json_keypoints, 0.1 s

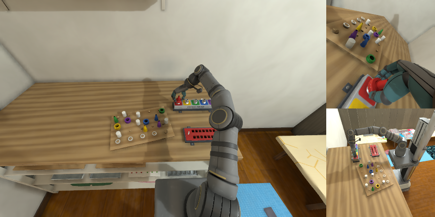R 593 44 72, 0 0 -100, 7 100 0, 26, tips 13 18 104, 20 56 105, 6 58 105. Base. Camera 21 156 584, 70 -2 -72, -3 -100 0
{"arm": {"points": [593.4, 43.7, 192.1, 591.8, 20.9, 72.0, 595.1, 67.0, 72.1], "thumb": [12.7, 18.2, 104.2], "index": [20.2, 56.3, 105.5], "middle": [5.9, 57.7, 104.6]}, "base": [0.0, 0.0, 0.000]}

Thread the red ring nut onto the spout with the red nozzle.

{"arm": {"points": [592.7, 40.1, 190.5, 591.5, 24.9, 70.4, 593.8, 55.8, 70.5], "thumb": [15.8, 43.3, 96.2], "index": [18.4, 42.9, 100.8], "middle": [5.5, 47.4, 100.9]}, "base": [0.1, -0.1, 0.000]}
